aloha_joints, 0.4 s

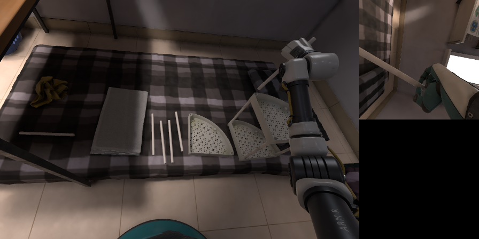R joints 61 44 69 16 -41 -44, 706 -678 624, 28 -80 -53, 95 30 5, 0, tips 17 36 105, 19 57 107, 6 44 65, -10 40 59, -21 38 54. Torso joints 13. Base. Head -17 32. Camera 315 -31 1018, 44 -25 -86, -26 -96 14
[1.062, 0.763, 1.208, 0.274, -0.711, -0.768, 0.00, 0.017, 0.036, 0.105, 0.019, 0.057, 0.107, 0.006, 0.044, 0.065, -0.010, 0.040, 0.059, -0.021, 0.038, 0.054, 0.013, 0.000, 0.000, 0.000, -0.301, 0.555]

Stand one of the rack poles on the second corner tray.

[1.053, 0.755, 1.189, 0.262, -0.681, -0.763, 0.00, 0.020, 0.053, 0.095, 0.022, 0.042, 0.097, 0.006, 0.044, 0.065, -0.010, 0.040, 0.059, -0.020, 0.038, 0.054, 0.013, 0.000, 0.000, 0.000, -0.301, 0.554]
